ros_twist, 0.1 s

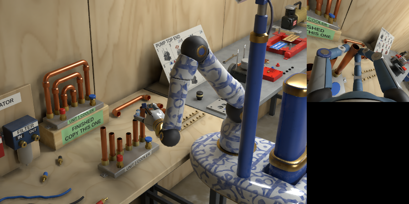R 390 181 176, 87 -48 -8, -48 -88 3, 16, tips 0 -32 146, 6 4 147, -8 4 147. Base. Camera -665 1375 1053, 57 -67 -47, -76 -65 0

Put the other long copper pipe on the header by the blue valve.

twist: {linear: {x: -0.038, y: 0.044, z: 0.058}, angular: {x: 0.12, y: 0.15, z: 0.05}}
gripper: {position: 0.022}
thumb: {thumb_x: 0.000, thumb_y: -0.043, thumb_z: 0.000}
index: {index_x: 0.049, index_y: 0.024, index_z: 0.004}
middle: {middle_x: -0.059, middle_y: 0.033, middle_z: 0.002}
cmd_vel: {linear: {x: 0.000, y: 0.000}, angular: {z: 0.00}}
